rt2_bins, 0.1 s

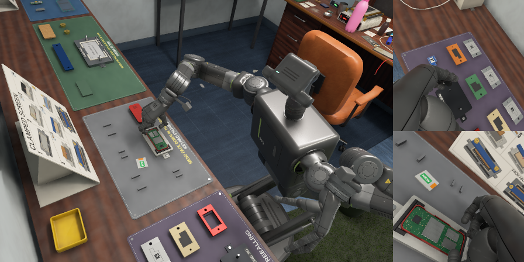R 495 -232 902, 0 0 -100, 98 21 0, 26, tips 16 19 106, 16 76 107, 6 43 74, -10 40 66, -21 39 60. L 306 323 1105, 68 -38 -63, -11 -90 42, 96, tips 15 12 123, 21 -106 124, 4 -106 125, -13 -107 122, -28 -104 102. Base. Camera 686 521 1746, -31 -61 -73, -94 33 11

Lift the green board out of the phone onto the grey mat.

0 128 128 124 128 128 128 186 128 128 128 128 128 128 128 128 128 128 128 128 128 128 128 128 128 128 128 128 128 0 128 128 128 128 128 128 128 128 128 128 128 128 128 128 128 128 128 128
